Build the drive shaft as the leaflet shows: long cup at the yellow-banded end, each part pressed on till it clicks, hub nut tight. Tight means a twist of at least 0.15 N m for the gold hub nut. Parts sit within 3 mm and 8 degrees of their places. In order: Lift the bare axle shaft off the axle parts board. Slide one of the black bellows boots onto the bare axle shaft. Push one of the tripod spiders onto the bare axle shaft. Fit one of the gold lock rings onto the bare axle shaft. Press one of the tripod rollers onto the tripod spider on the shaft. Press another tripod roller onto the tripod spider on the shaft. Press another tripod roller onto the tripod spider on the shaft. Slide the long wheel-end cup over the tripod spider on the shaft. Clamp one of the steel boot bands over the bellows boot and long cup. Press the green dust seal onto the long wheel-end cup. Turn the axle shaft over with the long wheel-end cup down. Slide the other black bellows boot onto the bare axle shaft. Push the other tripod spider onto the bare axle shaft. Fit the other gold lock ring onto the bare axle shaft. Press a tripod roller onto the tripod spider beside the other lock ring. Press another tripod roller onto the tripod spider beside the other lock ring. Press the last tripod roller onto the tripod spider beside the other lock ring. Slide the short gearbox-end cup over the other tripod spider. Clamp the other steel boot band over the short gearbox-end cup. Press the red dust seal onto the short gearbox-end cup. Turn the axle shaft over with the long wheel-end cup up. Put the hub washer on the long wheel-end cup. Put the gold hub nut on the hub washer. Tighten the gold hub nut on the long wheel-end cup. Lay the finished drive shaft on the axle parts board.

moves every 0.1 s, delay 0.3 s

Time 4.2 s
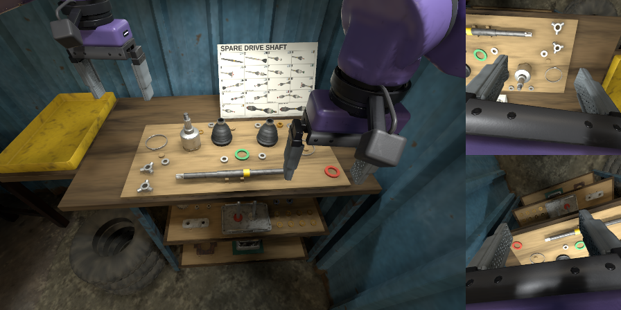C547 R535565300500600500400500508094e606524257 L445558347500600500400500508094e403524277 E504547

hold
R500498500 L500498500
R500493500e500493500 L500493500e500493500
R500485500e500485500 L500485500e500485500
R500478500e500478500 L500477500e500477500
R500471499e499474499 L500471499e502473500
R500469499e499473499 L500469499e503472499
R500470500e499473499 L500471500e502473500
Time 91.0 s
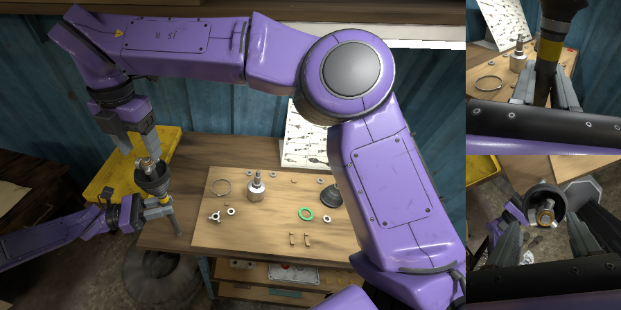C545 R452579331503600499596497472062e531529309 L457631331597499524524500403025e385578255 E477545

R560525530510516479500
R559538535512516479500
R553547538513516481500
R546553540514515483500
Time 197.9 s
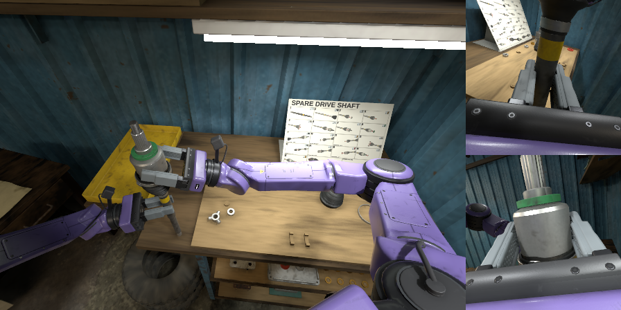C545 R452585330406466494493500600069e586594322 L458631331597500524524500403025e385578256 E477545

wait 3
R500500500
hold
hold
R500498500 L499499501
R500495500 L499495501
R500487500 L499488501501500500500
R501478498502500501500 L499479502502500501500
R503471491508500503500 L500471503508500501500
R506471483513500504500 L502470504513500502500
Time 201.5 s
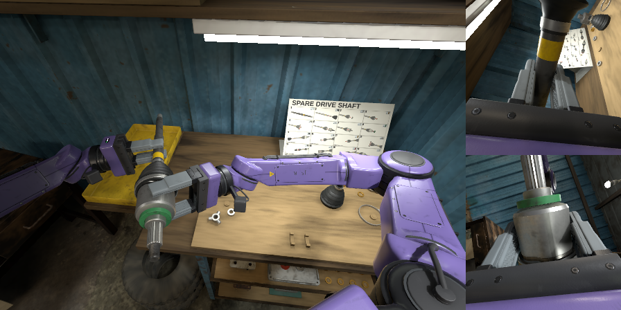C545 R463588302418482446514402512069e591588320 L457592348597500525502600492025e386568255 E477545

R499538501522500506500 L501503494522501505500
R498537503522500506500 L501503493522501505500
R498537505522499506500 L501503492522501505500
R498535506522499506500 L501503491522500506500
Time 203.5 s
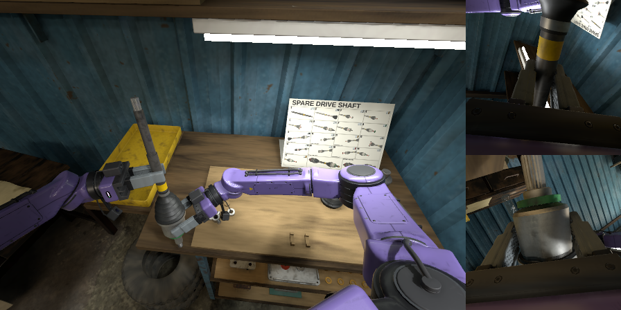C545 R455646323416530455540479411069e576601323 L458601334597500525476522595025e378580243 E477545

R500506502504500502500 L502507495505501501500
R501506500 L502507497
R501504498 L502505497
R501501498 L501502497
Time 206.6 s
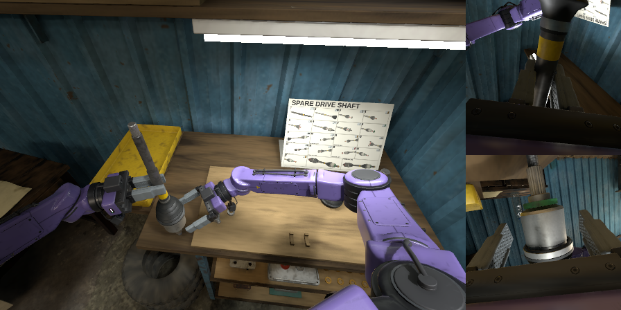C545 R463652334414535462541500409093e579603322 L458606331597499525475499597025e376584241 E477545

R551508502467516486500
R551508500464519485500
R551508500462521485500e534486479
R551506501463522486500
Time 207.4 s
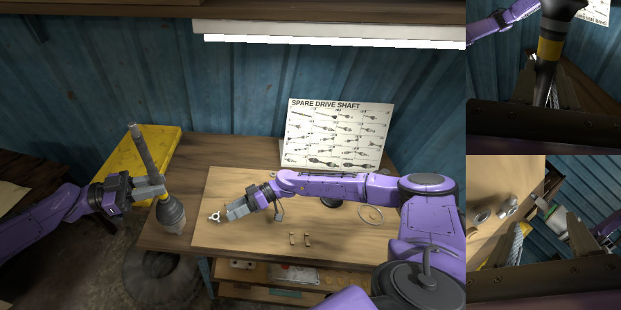C545 R499656338411535471498434425062e602593311 L458606331597499525475499597025e376584241 E477545

R552499503464526494500
R552498503465527496500
R552497504465528497500
R552496505465528499500
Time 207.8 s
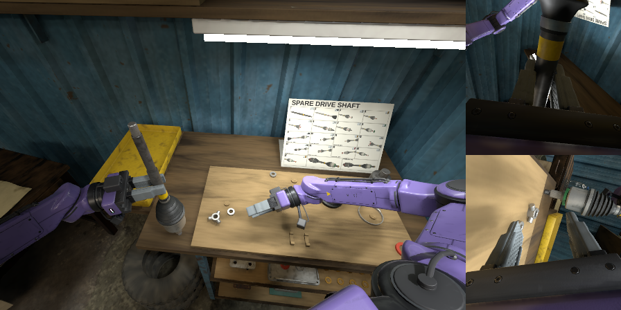C545 R515657338408535482474412459062e613587302 L458606331597499525475499597025e376584241 E477545

R552494505466529501500
R553493505467530503500
R554492505467531504500e511478469
R554491506468531506500e508477472
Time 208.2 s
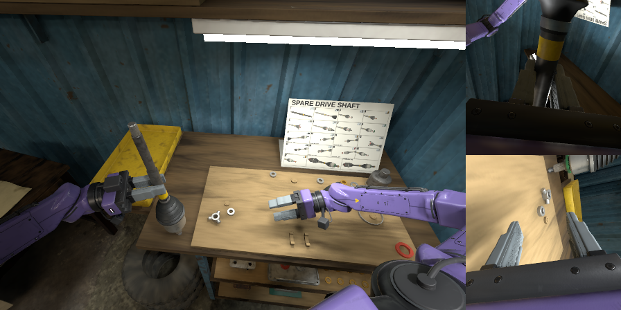C545 R535656340406535501466408517062e620580290 L458606331597499525475499597025e376584241 E477545

R555490507469532509500
R555488508471532511500
R555487508472533512500
R556486507473533514500
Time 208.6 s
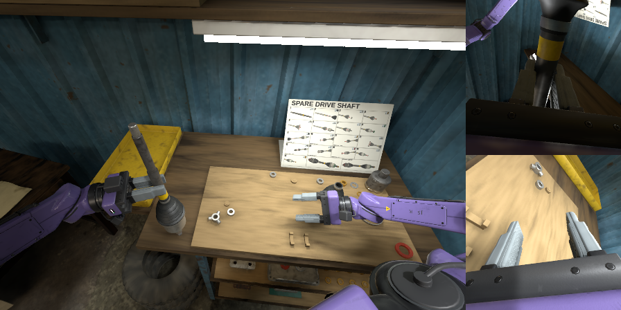C545 R555653342409534522486422562062e625572279 L458606331597499525475499597025e376584241 E477545

R557485507474534516500
R558483507476534518500
R558482508479534519500e498483475
R557483508481534520500e497484478
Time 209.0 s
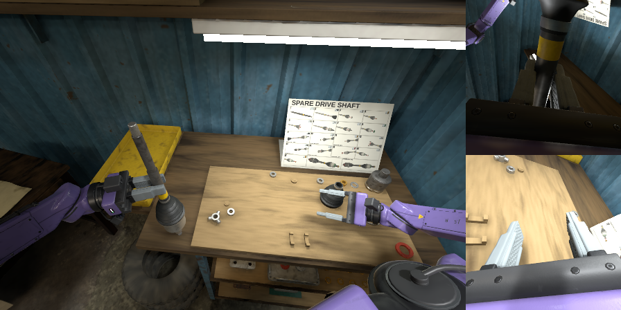C545 R574649344418533546526449582062e626565269 L458606331597499525475499597025e376584241 E477545

R555485509482533520500
R543494510486527517500
R528507511490519512500
R512514510495511506500
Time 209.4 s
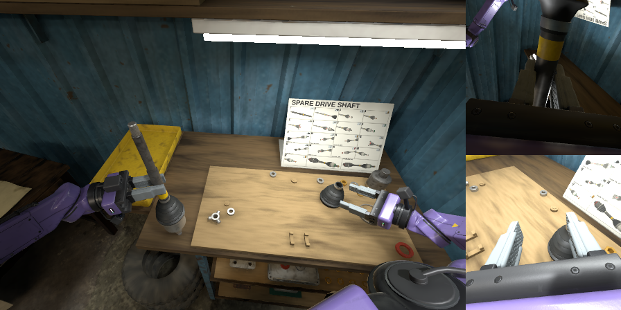C545 R592643347432531566563477575062e626559260 L458606331597499525475499597025e376584241 E477545

R503515509
R499510505499502500500
hold
hold
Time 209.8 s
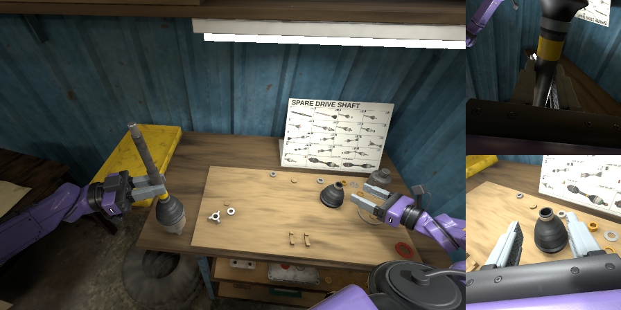C545 R604644350447531579583500556062e626559258 L458606331597499525475499597025e376584241 E477545

hold
hold
hold
R498501503
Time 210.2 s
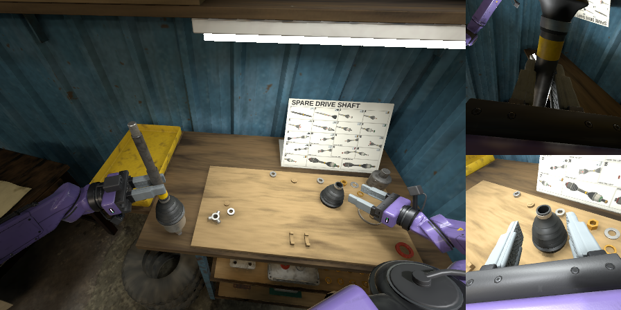C545 R604646351447531579583500555062e626561259 L458606331597499525475499597025e376584241 E477545

R495502507
R489505516
R484507524
R481509529501499501500
R481509529
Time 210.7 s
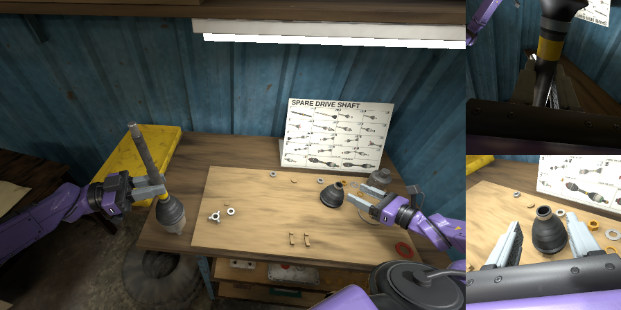C545 R603646353447532579583500555062e626561259 L458606331597499525475499597025e376584241 E477545

R483508524
R487506518
R491504511
R496502506
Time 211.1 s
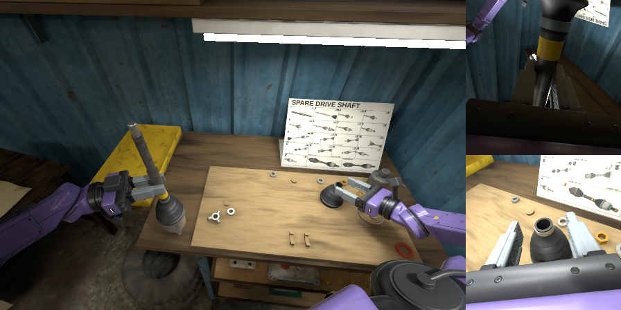C545 R597649362446530579583500556062e627567265 L458606331597499525475499597025e376584241 E477545

R498501503
R500501501500500500460
R500500501500500500460
R500500500500500500472
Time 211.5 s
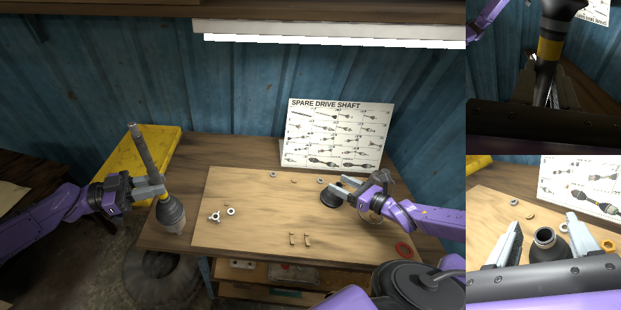C545 R594651366446530579583500556062e627569269 L458606331597499525475499597025e376584241 E477545

hold
hold
R499496500
R499491500e500493496
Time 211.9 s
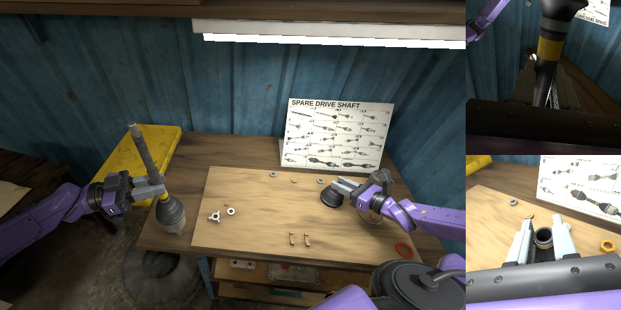C545 R594651367446530579583500556026e626570270 L458606331597499525475499597025e376584241 E477545

R499481498e500488491
R498471495501500502500e500484485
R492466482505499508500
R486466468510498515500
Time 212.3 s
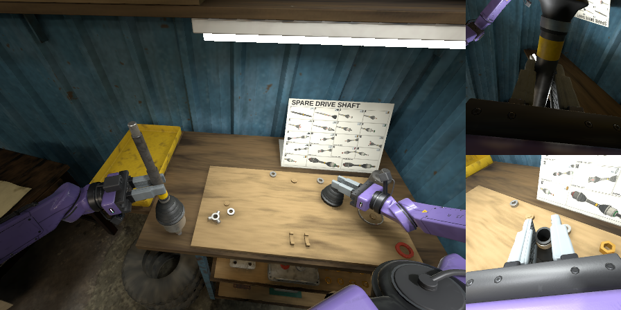C545 R594650366446530579583500556023e626569269 L458606331597499525475499597025e376584241 E477545

R477467455517499520500
R468466449524500520500
R459463451532503515500e501520468
R453459456537506508500e500526476
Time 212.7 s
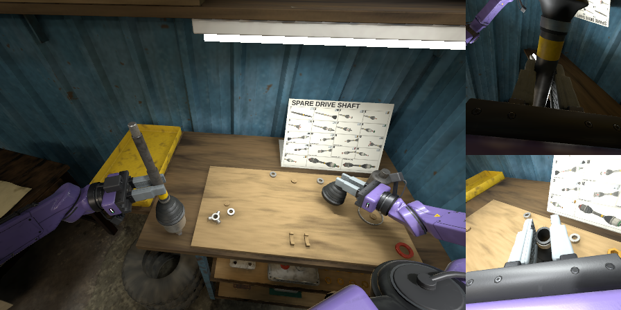C545 R591638359443519580582505557022e627565262 L458606331597499525475499597025e376584241 E477545

R448456466540510499500e501527484
R445454474540513492500e500529493
R443453481539514488500e500531506
R442453484538514485500e500530517
